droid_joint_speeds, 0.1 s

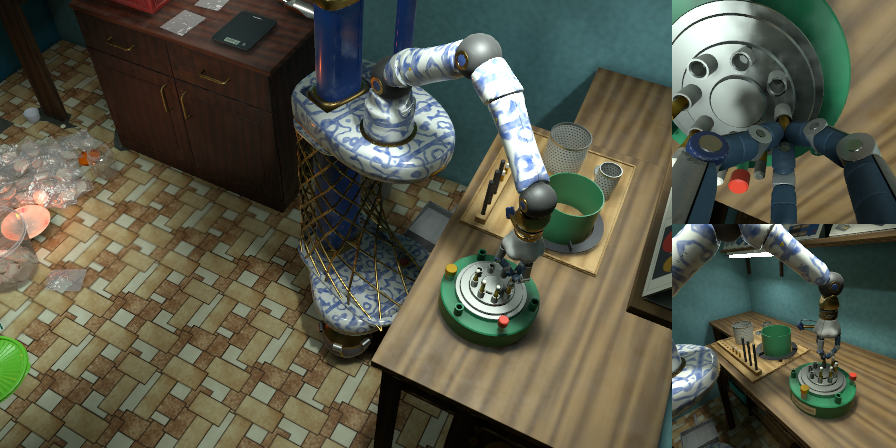R joints 1 45 -13 83 13 52 -49, 599 -79 144, 2 2 -100, 85 53 3, 3, tips 0 -9 146, 8 5 146, -9 5 146. Torso joints 588. Base. Camera 1014 -939 1340, -51 40 -76, 62 78 0

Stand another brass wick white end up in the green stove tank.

[0.00, 0.00, 0.00, 0.00, 0.00, 0.00, 0.00, 0.95, 0.000, -0.011, 0.003, 0.005, 0.012, 0.003, -0.005, 0.012, 0.002, 0.000, 0.000, 0.000, 0.00]
